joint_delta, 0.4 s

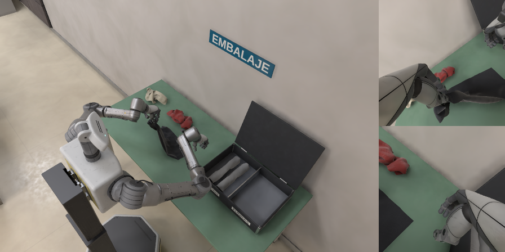R joints 55 28 -60 92 34 -82 68, 700 -56 118, -14 0 -99, 99 -1 -14, 41, tips 14 22 134, 25 80 135, 6 79 136, -11 80 131. L joints 35 55 -37 132 36 -92 63, 582 244 233, 0 0 -100, -100 0 0, 0, tips 17 -42 135, 24 -55 136, 6 -56 137, -11 -51 132. Torso joints 793. Base. Camera -154 -811 1603, 47 47 -75, 72 -69 2

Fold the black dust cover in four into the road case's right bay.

R494491495502479497520498t500502500i500499500m500499500r500500500 L500500500500500500500500t504468486i496518492m500513494r500500500
